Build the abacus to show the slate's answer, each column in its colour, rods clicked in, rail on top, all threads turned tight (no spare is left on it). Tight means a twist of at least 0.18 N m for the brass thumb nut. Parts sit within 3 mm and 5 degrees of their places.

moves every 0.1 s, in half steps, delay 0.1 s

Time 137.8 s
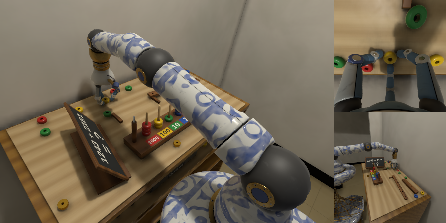C540 R446635426499600502403499474035t500474646i522512646m478513647e499563363

Rt500504500i496498500m504497500
Rt500504500i496498500m504497500
Rt500502499i497498498m503498498
Rt500505498i492495496m509495496
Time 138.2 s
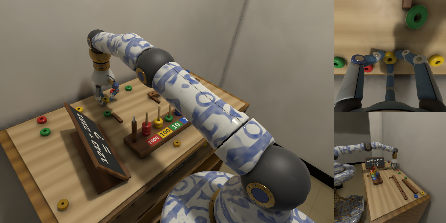C540 R446635426499600502403499474028t500477647i519511647m481511647e499562363

Rt500509496i487493493m513493493
Rt500510495m513493493
Rt500510496
hold
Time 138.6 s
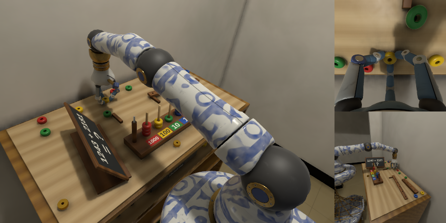C540 R446635426499600502403499474026t500478646i518510646m482510646e499563363

R502494500i487493494
R505466497
R512436491
R535422474
